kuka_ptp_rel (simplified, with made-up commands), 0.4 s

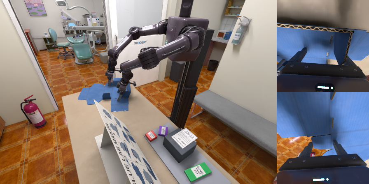R joints 80 20 -116 60 -48 -2 135, 614 -145 16, 23 6 -97, 1 100 6, 71. L joints 76 22 -112 87 -50 -31 149, 524 73 17, 39 0 -92, 1 100 0, 110. Torso joints 853. Base. Camera 479 922 635, -12 -81 -57, -99 12 2

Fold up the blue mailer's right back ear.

R: PTP_REL {A1 2.83, A2 0.65, A3 0.93, A4 3.39, A5 -2.72, A6 -0.35, A7 1.90}
R: GRIP(70.0)
L: PTP_REL {A1 -0.06, A2 0.10, A3 -0.04, A4 0.23, A5 0.05, A6 -0.17, A7 0.06}
